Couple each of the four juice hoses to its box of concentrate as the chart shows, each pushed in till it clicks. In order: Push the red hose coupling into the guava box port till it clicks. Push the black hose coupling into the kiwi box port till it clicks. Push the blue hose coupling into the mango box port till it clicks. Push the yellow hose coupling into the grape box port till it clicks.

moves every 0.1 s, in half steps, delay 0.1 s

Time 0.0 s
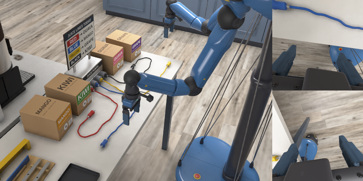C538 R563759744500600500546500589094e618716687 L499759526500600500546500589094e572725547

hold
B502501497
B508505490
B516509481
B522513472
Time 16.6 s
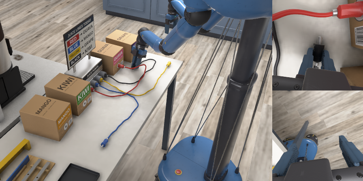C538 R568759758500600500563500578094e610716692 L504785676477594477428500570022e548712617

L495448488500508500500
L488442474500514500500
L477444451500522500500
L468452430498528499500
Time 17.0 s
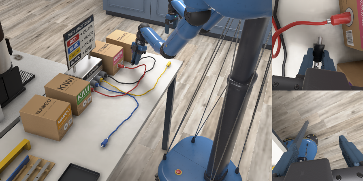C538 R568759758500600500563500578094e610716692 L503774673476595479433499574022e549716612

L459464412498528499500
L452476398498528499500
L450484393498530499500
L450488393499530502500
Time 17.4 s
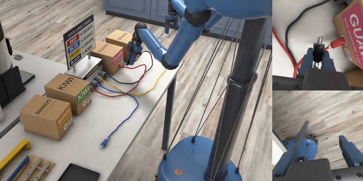C538 R568759758500600500563500578094e610716692 L494766655473595485450499586022e551724597

L452490394499530502500
L452492394497530501500
L452496394497530501500
L451498396500528500500
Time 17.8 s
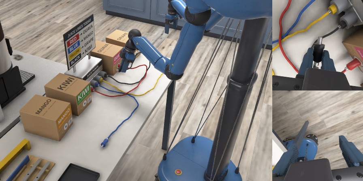C538 R568759758500600500563500578094e610716692 L483764632470595491471499596022e555729581

L453500396500528500500
L453504396497530501500
L454508395497530501500
L454508395499530502500
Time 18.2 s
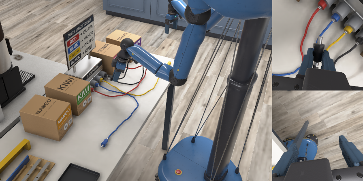C538 R568759758500600500563500578094e610716692 L473764608469595499493499600022e558730572

L454512395499530502500
L453516396498530499500
L454524404498530499500
L456532413497530501500
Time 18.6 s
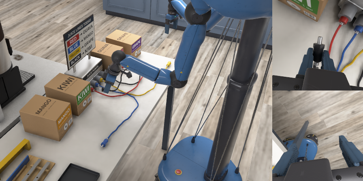C538 R568759758500600500563500578094e610716692 L463767585469595506516499599022e557730568

L459536430499528502500
L465538445499528502500
L477532462497524501500
L485524477498518499500
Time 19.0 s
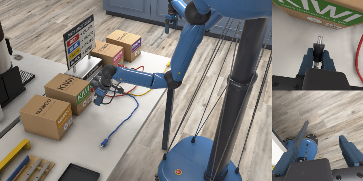C538 R568759758500600500563500578094e610716692 L454775569471595512537499593022e550729565

L492512489500510500500
hold
hold
hold
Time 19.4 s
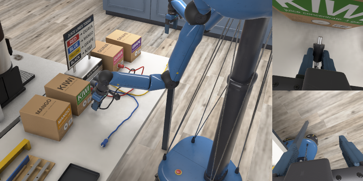C538 R568759758500600500563500578094e610716692 L451778566472595514545499589022e547728564

hold
hold
L486500502498502499500
L473500505
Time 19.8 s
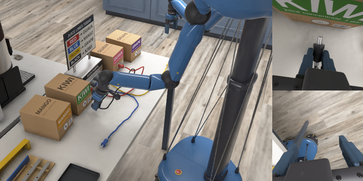C538 R568759758500600500563500578094e610716692 L451778566473595514545500589022e547728564

L472498506
L477498506
L484500505500502500500
L489498504
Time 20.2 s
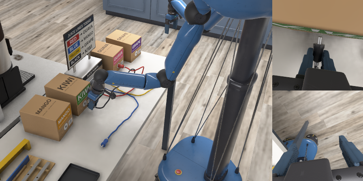C538 R568759758500600500563500578094e610716692 L445778567473595514545500589022e541727564

L494498504
L494498504
L491500505
L487500505
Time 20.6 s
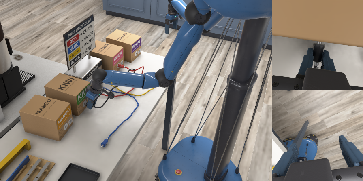C538 R568759758500600500563500578094e610716692 L444778568473595514546500589022e539726564

L486500506
L480500508
L480500508
L479500510
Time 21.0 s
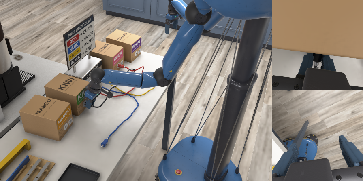C538 R569759758500600500563500578094e610716692 L442778569474596514546500589022e537725564

L475500510
L471500513
hold
L478500509
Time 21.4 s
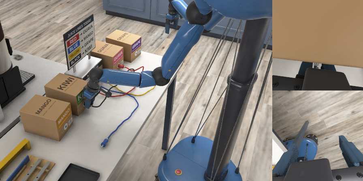C538 R569758758500600500563500578094e610716692 L441778569475596513546500589022e535724565

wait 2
L487500505
L495500502
L500500500
L502500501
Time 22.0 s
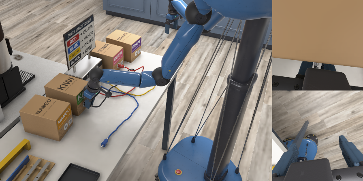C538 R569759758500600500563500578094e610716692 L441778569475596513546500589022e535725565

L502500501
L502500501
hold
hold
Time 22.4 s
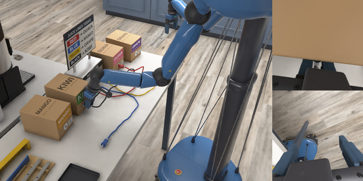C538 R568759758500600500563500578094e610716692 L441778569473595514546500589022e536725565

L502500501500500500534
hold
L503500499
hold
hold
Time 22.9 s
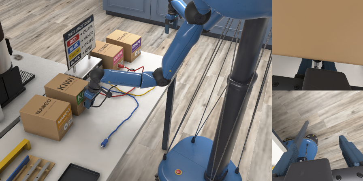C538 R568759758500600500563500578094e610716692 L441778569473595514545500589032e537725565

hold
L501496498
L506486496
L512474495500498500500
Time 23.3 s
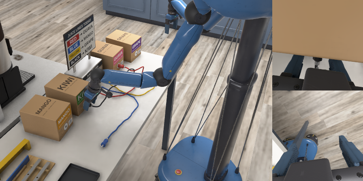C538 R568759758500600500563500578094e610716692 L441778569473595514546500589056e537725564

L519466485500486500500
L524462474500474500500
L527462460500462500500
L529468445500452500500
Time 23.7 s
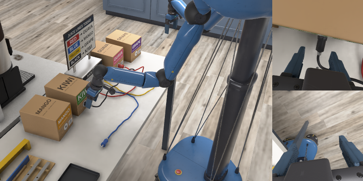C538 R568759758500600500563500578094e610716692 L445771566472595511536500593056e541727564

L528478434500448500500
L529488427500448500500
L528494425499448502500
L531498424499448502500
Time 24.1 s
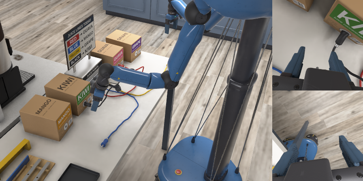C538 R568759758500600500563500578094e610716692 L452765552469595500498500600056e547728563

L531500424500448500500
L533502425500448500500
L533506425500448500500
L530508426497448501500
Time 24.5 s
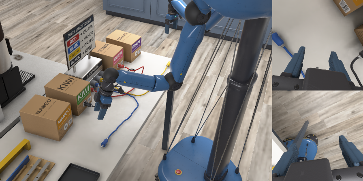C538 R568759758500600500563500578094e610716692 L459765535471595488459499591056e551729561

L530514430497448501500
L529520436500448500500
L525522445500448500500
L520522456497450501500
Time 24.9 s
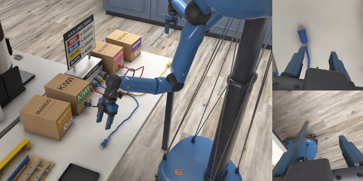C538 R568759758500600500563500578094e610716692 L466769519478595477426499568056e552729559

L515518470498460499500
L510512480498470499500
L504506491500484500500
L501502498500496500500
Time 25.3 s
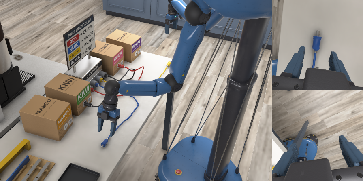C538 R568759758500600500563500578094e610716692 L469773512487595470409500541056e550729558

hold
hold
L499512497500500500500
L499526493
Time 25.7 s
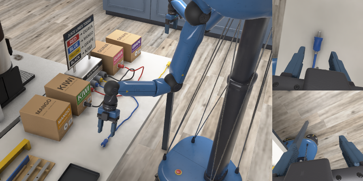C538 R568759758500600500563500578094e610716692 L469773512487595470408500540056e550729558

L497540487500498500500
L494546486
L495538488
L497526492
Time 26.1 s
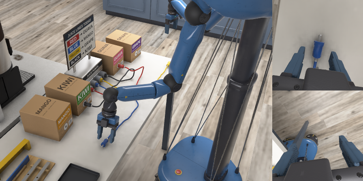C538 R568759758500600500563500578094e610716692 L468782509488595470408500539056e549729557

L500512496
hold
L500500500
hold
L500500500500500500460
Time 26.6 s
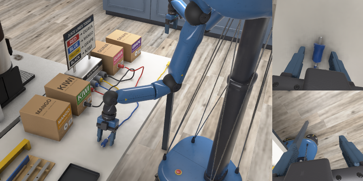C538 R568759758500600500563500578094e610716692 L468785508487595470408500539056e549728557

L500500500500500500460
L500500500500500500460
hold
L500498500500500500460
L500498500500500500469
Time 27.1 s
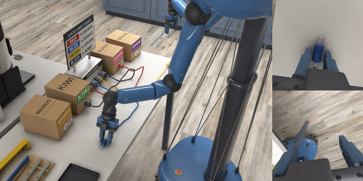C538 R568759758500600500563500578094e610716692 L468785508487595470408500539024e549728557

hold
hold
L500496500
L500484500
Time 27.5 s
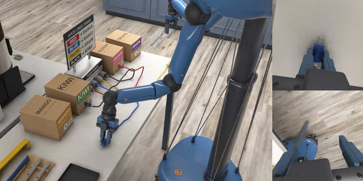C538 R568759758500600500563500578094e610716692 L468785508488595470408500539022e549728557

L500468500500502500500
L495456502500514500500
L487452505500528500500
L475456510500540500500
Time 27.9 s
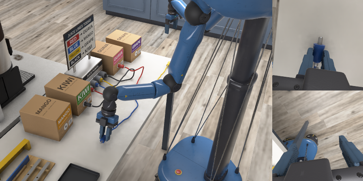C538 R568759758500600500563500578094e610716692 L467777509485595471411500546022e549728557

L464464514501550498500
L455478518501554498500
L450490520502554501500
L447496521502556501500
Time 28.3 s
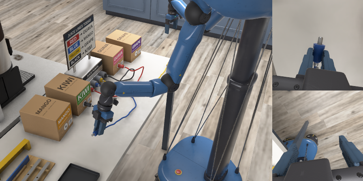C538 R568759758500600500563500578094e610716692 L458771512476595479434500575022e546728556

L447498521500556500500
L449500522500554500500
L449502522500554500500
L451510523500554500500
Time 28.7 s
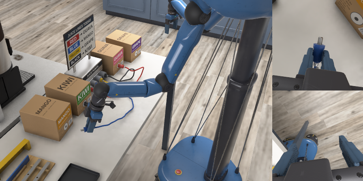C538 R568759758500600500563500578094e610716692 L447771517470595491471500596022e539725553

L454516522501554498500
L462520519501556498500
L468522515500554500500
L477522511500544500500
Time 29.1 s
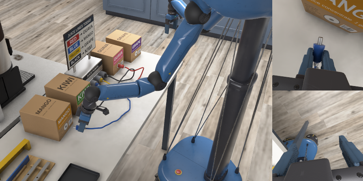C538 R568759758500600500563500578094e610716692 L437775521470595504513500599022e530720550

L485514508500532500500
L494506504499518502500
hold
hold
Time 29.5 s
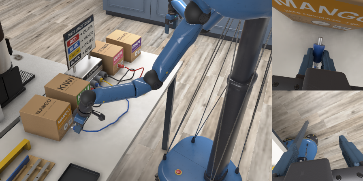C538 R568759758500600500563500578094e610716692 L434778523471595510533500594022e525717547

L500498500
hold
L498500499
L487500500501502498500
L475498501
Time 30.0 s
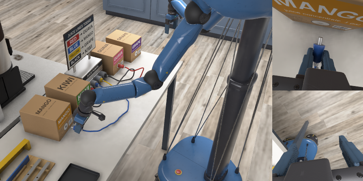C538 R568759758500600500563500578094e610716692 L434778523471595510533500594022e525717547

L475498501499502497500
L479500503
L485500504
L492498503
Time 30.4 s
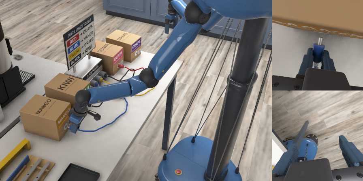C538 R568759758500600500563500578094e610716692 L429778523472596510534500594022e519713546

L492498503
L492498503
L489498504
L487500505
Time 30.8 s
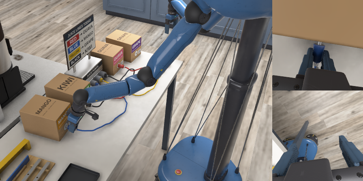C538 R568759758500600500563500578094e610716692 L427778524472596510534500594022e517712546

L484498505
L482498505
L479498505
L479498507
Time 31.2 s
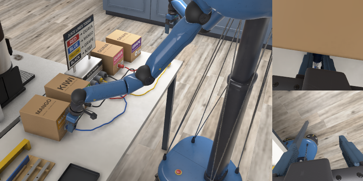C538 R569759758500600500563500578094e610716692 L425778525473596510534500594022e514710546

L474498507
L471500508
hold
hold
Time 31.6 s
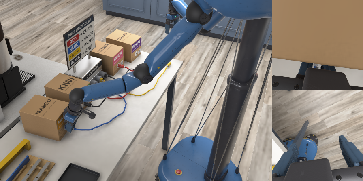C538 R569758758500600500563500578094e610716692 L423778525474596510534499594022e512707545

hold
L487500503
L496498500
L500498500
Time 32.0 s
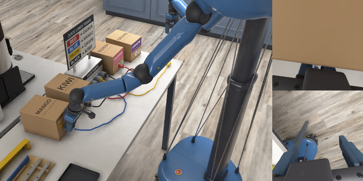C538 R569759758500600500563500578094e610716692 L423778525474596510534500594022e512708546

L503498499
hold
L502498501
hold
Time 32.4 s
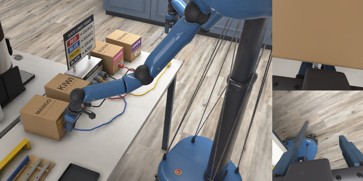C538 R568759758500600500563500578094e610716692 L423778525473596510534500594022e514709546

hold
R502500501500500500462 L502498501500502500534
hold
hold
hold
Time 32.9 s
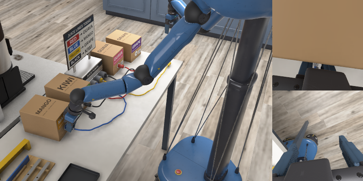C538 R568759758500600500563500578094e610716692 L423778525473596510534500594022e514709546

hold
L503500499
hold
hold
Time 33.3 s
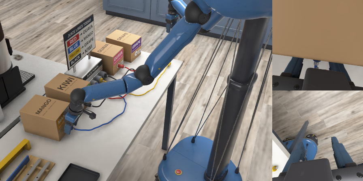C538 R569759758500600500563500578056e610716692 L424778525473596510535500594056e514710546

R499498497500502500500 L500498500
R496498480501510503500 L505486498
R495496462504522504500 L517470493
R492496440506532505500 L544448484
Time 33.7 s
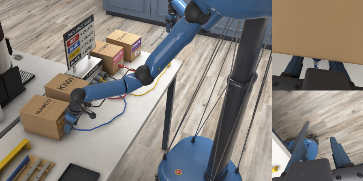C538 R568759757499600501566500575056e611717691 L424777525473596510535500594056e515710546

R487494422506538505500 L571430475
R486498406508542506500 L587434469
R485502399508542506500 L589450468
R484506396509542504500 L556474481
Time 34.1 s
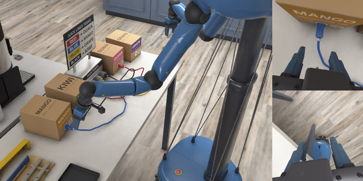C538 R565758740496600507584499554056e615724677 L438764520472596510534500594056e526718546

R484508398509542504500 L519494494500500500500
R484514398510542503500
R484518398508542502500
R484520396508542502500
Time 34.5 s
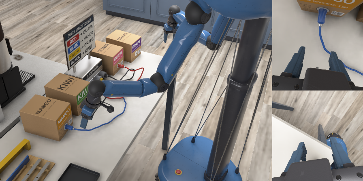C538 R562760717497599516597499524056e623729661 L445760517472595510534500594056e532721547

R488524398510542503500
R490530403509542500500
R490534412509542500500
R492534427510542498500
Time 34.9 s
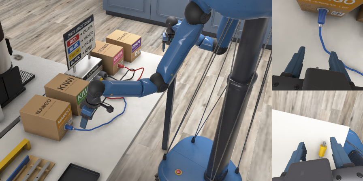C538 R559765695502597524600500492056e629731653 L445760517472596510534500594056e531721547

R494534441508540497500
R495526460505534498500
R497518474505526498500
R499510488
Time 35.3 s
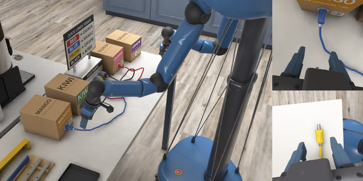C538 R557772681512595529593500463056e628731651 L445761518472596510534500594056e531721547

R502502496
hold
L500498500
hold
